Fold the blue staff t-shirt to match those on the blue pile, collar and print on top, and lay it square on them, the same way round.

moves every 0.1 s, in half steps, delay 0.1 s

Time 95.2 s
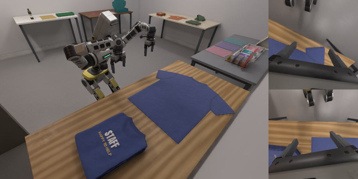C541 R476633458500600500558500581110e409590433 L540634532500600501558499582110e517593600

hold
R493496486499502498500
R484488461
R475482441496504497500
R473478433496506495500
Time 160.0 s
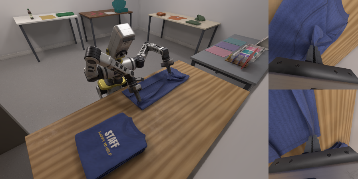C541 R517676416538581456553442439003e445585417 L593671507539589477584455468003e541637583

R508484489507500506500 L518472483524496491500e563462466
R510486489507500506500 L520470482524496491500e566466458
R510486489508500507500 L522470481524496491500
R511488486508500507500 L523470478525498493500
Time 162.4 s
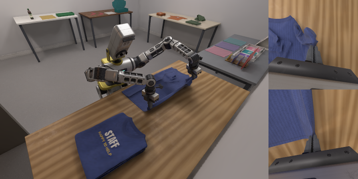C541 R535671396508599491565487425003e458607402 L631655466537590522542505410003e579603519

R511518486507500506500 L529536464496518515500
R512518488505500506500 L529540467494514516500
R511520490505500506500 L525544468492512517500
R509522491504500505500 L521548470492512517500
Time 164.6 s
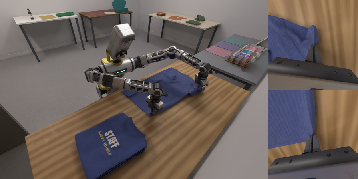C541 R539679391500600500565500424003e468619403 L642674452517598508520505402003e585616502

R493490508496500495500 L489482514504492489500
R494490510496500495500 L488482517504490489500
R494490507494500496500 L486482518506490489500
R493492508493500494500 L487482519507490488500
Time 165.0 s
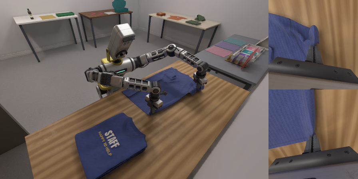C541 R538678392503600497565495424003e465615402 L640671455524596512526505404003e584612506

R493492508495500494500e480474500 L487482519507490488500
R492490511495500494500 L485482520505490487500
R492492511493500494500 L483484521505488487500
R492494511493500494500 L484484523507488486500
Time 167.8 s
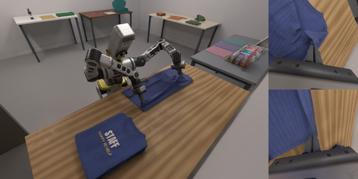C541 R523675411536584459555446436003e447587416 L611662492547588508581461456003e571621558

R491506509493500494500 L473520532481496498500
R493506508493500494500 L474520534483496497500
R494508507493500494500 L473520532484496499500
R494508507493500494500 L474520530484498499500
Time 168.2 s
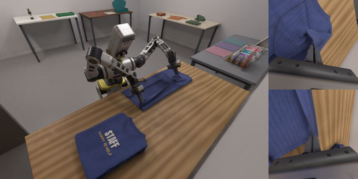C541 R521676413539580455553441439003e448585419 L606666499549587499581454464003e558618569

R494508507493500494500 L476520529486498498500
R494506507 L479518525488498497500
R497504504496500497500 L485512516493498499500
hold
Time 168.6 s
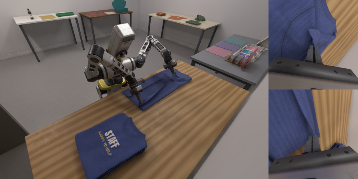C541 R520678414542577452551436442003e449585421 L601671505551586490581449471003e545619577

hold
hold
hold
hold
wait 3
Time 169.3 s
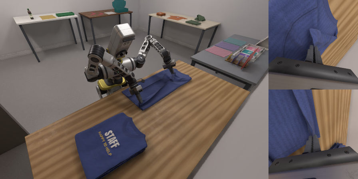C541 R520678414542576451550436442003e450585422 L600671506550586490581449471003e543619578

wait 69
R494506505504500503500 L499508503497498504500
R489512510507500506510 L497518504496498506500
R490510511507500506505 L497522504497498508500
R494506510507500506504 L497520504498500510500
R494502510508500507500 L495518504498500510500
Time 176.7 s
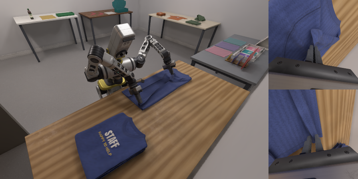C541 R518680416540579454552439440013e449585421 L600674506547587489583452473003e543620578

R494500507510500506511e492500497 L493514503498498510510
R494500507511500508500e491500495 L491508504499498512506
R493500508509500509505e493504490 L491504504501500513507
R493500508509500509500e493506486 L491500504503500512500
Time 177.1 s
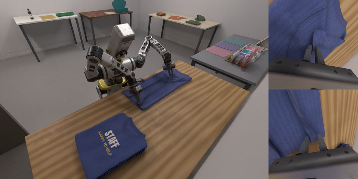C541 R517680417536584460555446436028e448585419 L598677507540591488587458474008e543620578

R491498509511500508500 L489500505503500512515
R490498511511500508500 L487500506504500514500
R488500512511500508503 L487500506504500514500
R488502512511500510500 L487500506504500514500
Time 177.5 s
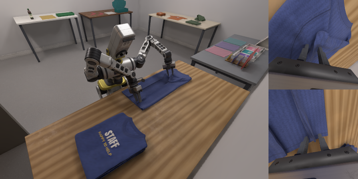C541 R515680420530589466558454433033e446587416 L596677508532594490590467473032e544620577

R488500512511500510500 L485498505504500514504
R489498514511500508500 L481498507504500514500
R488498512511500508503 L479498508504500514500
R492498511511500510500 L479498508504500514500
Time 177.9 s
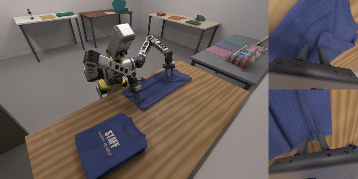C541 R513680422524593473561464430036e444588413 L593677510522597493593477472036e545619577

R495498509511500510503 L481498507504500514503
R499496507509496509500 L485498505504500514500
R500494504505490506500 L486498504504500514500
R502490504503488507500 L493496503503498512500
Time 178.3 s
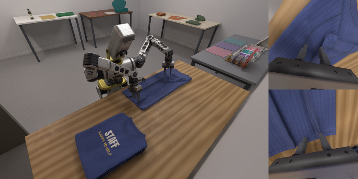C541 R511679424518597481564474428042e444591409 L589677511512599496595487472039e546619576

R502488504503488507505 L496494502503494507504
R504484503505490506500 L500488500503490505500
R504482503505490506500 L504484498501488506500
R504480503503490507500 L505480497500488504500
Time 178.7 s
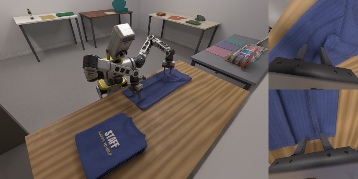C541 R512676425514598485571479433047e444593407 L587675511506600498597494475043e548618575

R504480503503490507504 L507478497502488504504
R504480500504490505500 L507474497502488504500
R506480499504490505500 L512472497501488502500
R506480499503490505500 L512472497499490503500
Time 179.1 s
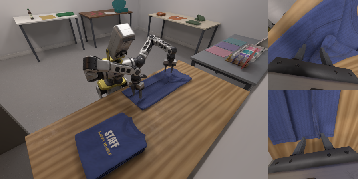C541 R513672425511599489577485438051e444594406 L589670511503600499599497484047e550617573

R506480499503492505504 L513474494500492504500
R506480499503492505500e504498505 L513474494502492504500
R506482499502494504500 L513476494501492502503
R506488499501496502500 L508484498
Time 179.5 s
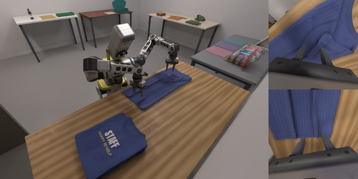C541 R514668425507599492581489443055e444595406 L591664510500600500600500491047e553615571

L502496499500498500500
L500500500
hold
hold
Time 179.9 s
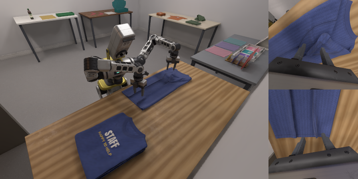C541 R515666425507599492583490444055e445594406 L592663509500600500600500493050e554615570

hold
R505500496500492500500 L507500497500492500500
R507500492501484502497 L514500491500486500500
R511500490501480502500 L519500489500482500500
R511502490501478502500 L520502491500478500503
R513502490501474502500 L520502491500476500500
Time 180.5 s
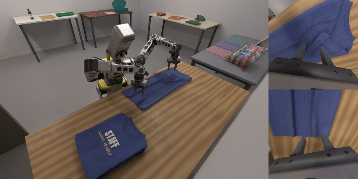C541 R516666424507600493587491452052e446596405 L595663508500600500600500502050e556614569

R513502490501474502500 L521502488500476500500
R513502490501472502500 L521502488500476500500
R511502490502472504497 L520502491500476500500
R511502490502470504500 L520502491500474500500
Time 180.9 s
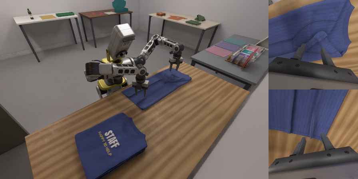C541 R519667422506600495595493470052e448600402 L599663506500600500598500520053e559614566

R513504490499470503500 L522504490500472500503
R510504489499470503500 L521504488500472500500
R511504490501468502500e509510496 L520504491500472500500
R509506491502468504500 L518506491500472500500
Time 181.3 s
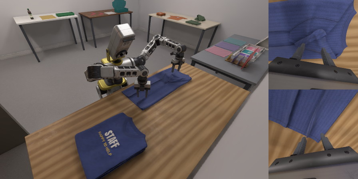C541 R521667419505600497600495492049e450603400 L604664504500600500592500539056e562613563

R509506491502468504497 L516508492500472500500
R509506491501468502500 L515508491500472500500
R509506491501470502500 L514508493500472500504
R506508495500470504500 L514508493500472500500
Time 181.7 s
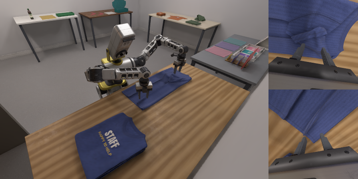C541 R523668418503600499599497516046e452606399 L607665502500600500582500557056e564612560

R506510495501470502500 L513510494500472500500
R506510495501470502500 L513510494500472500500
R506510493501472502497 L511512495500474500500
R505512496501472502500 L509514496500476500500
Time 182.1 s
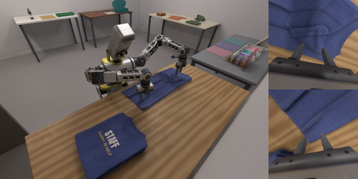C541 R525670416501600500593499537046e454610398 L610667500500600500568500573060e566612558

R503518496501474502500 L508518498500476500500
R503530496498474501500 L508532498500476500500
R503544496498476501500 L508546498500478500500
R503548496500478500500e506520493 L505554497500480500500
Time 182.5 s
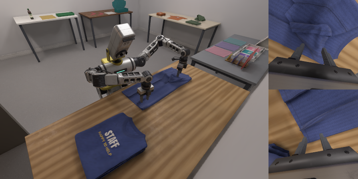C541 R525674415500600500584500555043e456613397 L612672500500600500554500584060e568612557

R501544497500482500500 L504552498500484500500
R500528500500488500500 L502534499500490500500
hold
R500500500
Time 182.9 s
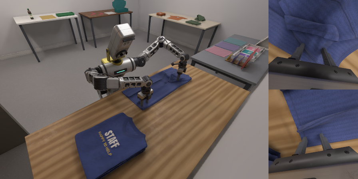C541 R526683415500600500576500566043e457617396 L613682499500600500544500590060e570614556

hold
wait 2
R494500510 L488500508
R486500518500502500500 L477500513
R481498525 L470500516
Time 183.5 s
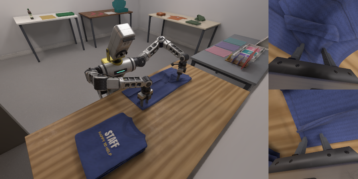C541 R525683416500600500575500566043e457617396 L612682500500600500544500590060e569614557

R479500525 L470500516
R478502528 L469500519
R478502528 L467500520
R478500528 L465502519
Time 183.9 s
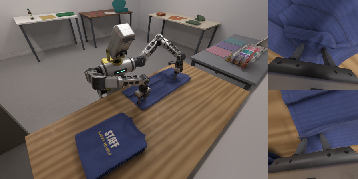C541 R521683421500600500576500565043e455616395 L606682504500600500544500590060e563611560

R477500526 L465502519500500500500
R477500526 L466500516
R479500525 L466500516
R480500523e492488502 L466500516
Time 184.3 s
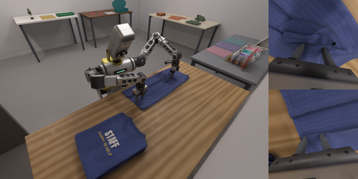C541 R516683427500600500576500565043e453614395 L598682507500600500544500590060e557608564

R481500520e492488502 L466500516
R483500519e494492501 L467500515
R485502516e496496500 L467500515
R490500511e496496500 L468502513e474506519
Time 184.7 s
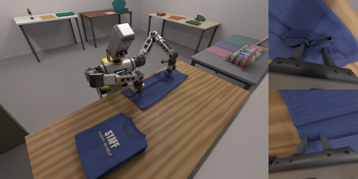C541 R512683431500600500576500565043e452612395 L591682511500600500544500590060e550606567

R493500508e496496502 L469502510e480520523
R496498506 L471500509e482522524
R497494504 L473498508e483516519
R496488502 L475496507500502500500e482514517
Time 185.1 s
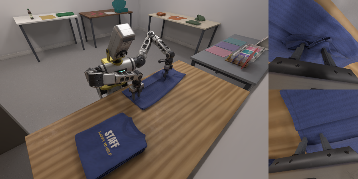C541 R510683433500600500576500565043e451611396 L585682513501600500544500590060e545608571

R496482502 L477492507500504500497e484516517
R496476502 L478482504500506500496e484522518
R498474501500500500497 L478476504e489528519
R497470499 L479472503499504503500e493534519
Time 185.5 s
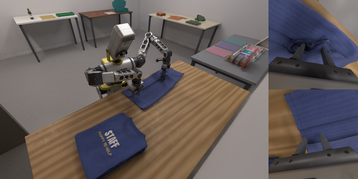C541 R509680434500600500576500565043e450610396 L580680514501600500546500589056e541612575

R497466499 L480468500499504503500e499534516
R497466499 L482466500500504500500e503534512
R499466498 L482466500500504500500e506530508
R498466496 L485466501500504500500e504518505
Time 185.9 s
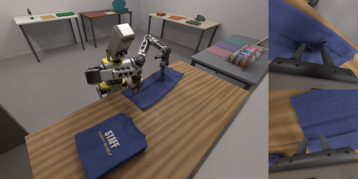C541 R509673434500600500576500565040e448607397 L575673515500600500549500587056e540619579

R498466496 L487468500500504500500
R496468497 L488470497500504500500
R496474497 L489472496
R497484499 L495482498
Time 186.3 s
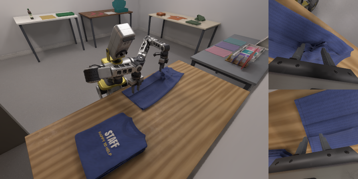C541 R509666433500600500576500565040e446605398 L572666515501600499551500586056e540621579

R500494500
hold
hold
L510502506500504500497
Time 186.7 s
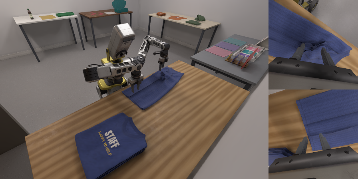C541 R508664433500600500576500565040e445604398 L571664514500600499551500586056e540621579

L519502511501508502494
L525504515500512500500
L527506514500512500496
L527506514500512500500
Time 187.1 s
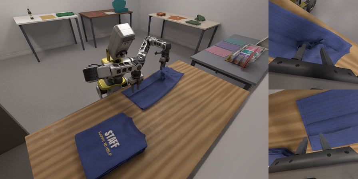C541 R508664433500600500576500565040e445604398 L575664517500600500557500582046e541622579

L527508514502514499497
L524512513502514499500
L521516512500514500496
L518518509500514500500
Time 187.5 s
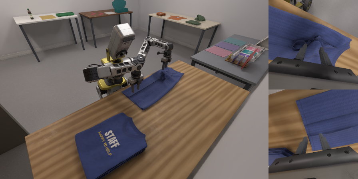C541 R508664433500600500576500565040e445604398 L581667520500600500565500576039e542623579

L514518507500514500500
L511518504500514500500
L506522504500512500500
L504528503500508500500
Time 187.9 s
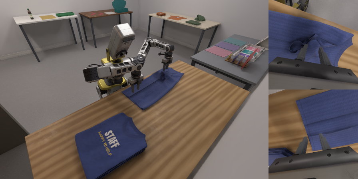C541 R508664433500600500576500565040e445604398 L583671521499600500572500569039e543625580

L503532501500506500497
L503534501
L503530501499504498500
L501518502
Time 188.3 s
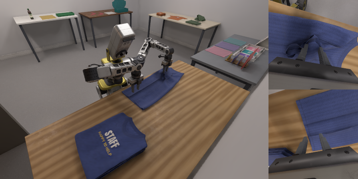C541 R508664433500600500576500565040e445604398 L584678521499600500575500566036e543626580

hold
hold
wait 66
L500492500500500500503
L498484501500500500505e502504499
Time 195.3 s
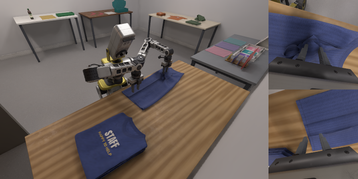C541 R508664433500600500576500565040e445604398 L584679521500600500576500566036e542627580

L496478502e502504499
L496478500500500500503
L495484503
L494490505
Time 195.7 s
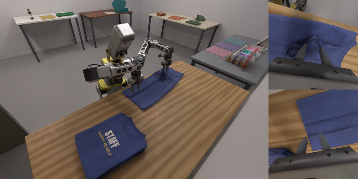C541 R508664433500600500576500565040e445604398 L583675522500600500576500566044e542627581

L486496509
L481500511500500500503
L476500516
L476502516
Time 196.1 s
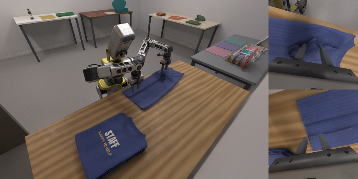C541 R508664433500600500576500565040e445604398 L581674523500600500575500566047e539627582

L482504513
L488504508
L493508503
L496514502
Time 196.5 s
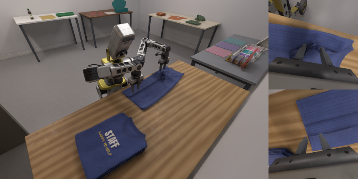C541 R508664433500600500576500565040e445604398 L577674526500600500575500566047e534628583

L498520501
L498522501
L498524501
L500522500
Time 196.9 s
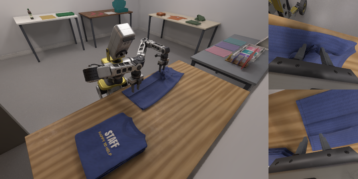C541 R508664433500600500576500565040e445604398 L576678526500600500575500566047e533628584

L500512500
L500504500
hold
hold
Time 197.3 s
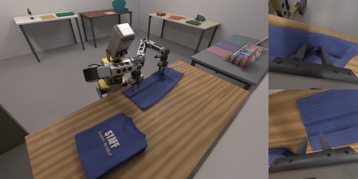C541 R508664433500600500576500565040e445604398 L576681526500600500575500566047e532628584

hold
L501500497500500500493
L505500496500500500482
L505500496
L503500496
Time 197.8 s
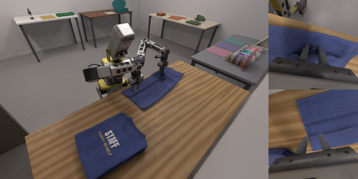C541 R508664433500600500576500565040e445604398 L577681526500600500575500566029e533628584

hold
L502500499
L502500499500500500490
L500500500500500500490
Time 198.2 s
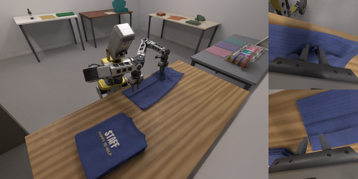C541 R508664433500600500576500565040e445604398 L577681525500600500575500566019e534628583

L500500500500500500496
hold
L500500500500500500493
L500500500500500500493
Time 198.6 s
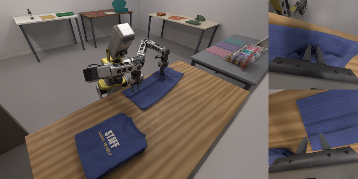C541 R508664433500600500576500565040e445604398 L577681525500600500575500566006e534628583

L500500500500500500495
hold
hold
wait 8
L500490500
